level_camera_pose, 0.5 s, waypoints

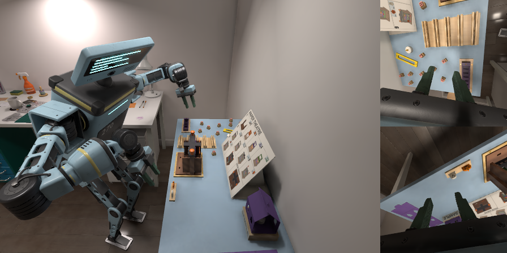R -148 608 586, 41 91 -1, 25 -11 96, 46. L 1 559 1139, 30 95 -9, -90 31 32, 38. Base. Camera 778, 0 53 85, 100 0 0
R463652397541591499525489596046 L500640535530595491410531532038 B500500500

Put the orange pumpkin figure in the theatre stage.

R477678420541591499502500600046
